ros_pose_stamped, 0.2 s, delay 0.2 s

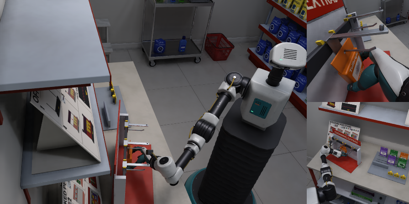R 629 -434 116, 41 -68 -61, -86 -51 0, 83, tips 15 -1 125, 23 97 126, 6 97 125, -10 43 57, -22 42 52. Base. Camera 1358 29 1226, -68 -35 -65, -53 84 10
pose: {position: {x: 0.6285, y: -0.4336, z: 0.1160}, orientation: {x: 0.780, y: -0.443, z: 0.385, w: 0.219}}
gripper: {position: 0.0827}
thumb: {thumb_x: 0.0154, thumb_y: -0.0011, thumb_z: 0.1248}
index: {index_x: 0.0234, index_y: 0.0966, index_z: 0.1255}
middle: {middle_x: 0.0059, middle_y: 0.0967, middle_z: 0.1255}
ring: {ring_x: -0.0099, ring_y: 0.0427, ring_z: 0.0567}
little: {little_x: -0.0216, little_y: 0.0417, little_z: 0.0516}
base: {forward: 0.0000, left: 0.0000, turn_left: 0.000}

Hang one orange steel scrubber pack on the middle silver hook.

pose: {position: {x: 0.6288, y: -0.4338, z: 0.1126}, orientation: {x: 0.780, y: -0.443, z: 0.385, w: 0.218}}
gripper: {position: 0.0806}
thumb: {thumb_x: 0.0171, thumb_y: -0.0012, thumb_z: 0.1250}
index: {index_x: 0.0238, index_y: 0.0956, index_z: 0.1255}
middle: {middle_x: 0.0060, middle_y: 0.0957, middle_z: 0.1255}
ring: {ring_x: -0.0106, ring_y: 0.0421, ring_z: 0.0558}
little: {little_x: -0.0219, little_y: 0.0416, little_z: 0.0519}
